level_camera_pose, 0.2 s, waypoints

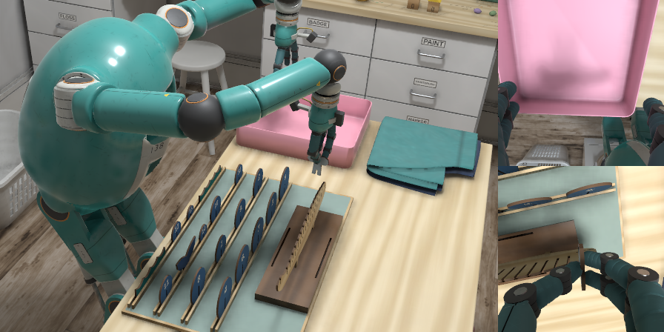R 193 886 1337, 0 100 5, 46 -4 89, 0, tips 0 -6 144, 12 9 146, -12 9 146. L 128 873 1728, 1 100 0, -34 0 -94, 126, tips 0 75 145, 12 -74 147, -12 -74 147. Base. Camera 1062, 2 57 82, 100 -4 0
R548721584500600505546496589000t500500500i500500500m500500500 L532718682501600500466500406126t500500500i500500500m500500500 B500500500

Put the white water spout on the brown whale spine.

R553723583500600505534495594000t500520488i500483492m500483492
